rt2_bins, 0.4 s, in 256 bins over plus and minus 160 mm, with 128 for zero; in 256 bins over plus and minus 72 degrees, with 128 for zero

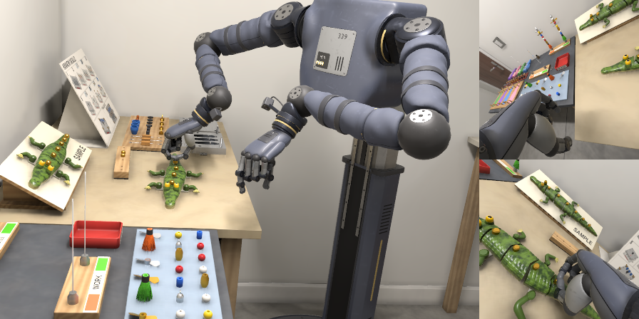R 393 -299 36, 5 -2 -100, 89 -45 5, 0, tips 16 43 105, 20 52 107, 7 45 63, -10 43 56, -22 42 51. L 419 101 103, 0 0 -100, -100 0 0, 34, tips 15 -13 124, 15 -80 125, 6 -43 74, -10 -41 66, -21 -39 60. Base. Camera 1177 1019 527, -58 -76 -29, -80 59 9

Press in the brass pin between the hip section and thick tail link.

0 128 128 126 128 128 128 254 128 128 128 128 128 128 128 128 128 128 128 128 128 128 128 128 128 128 128 128 128 165 128 128 128 128 128 128 128 128 128 128 128 128 128 128 128 128 128 128
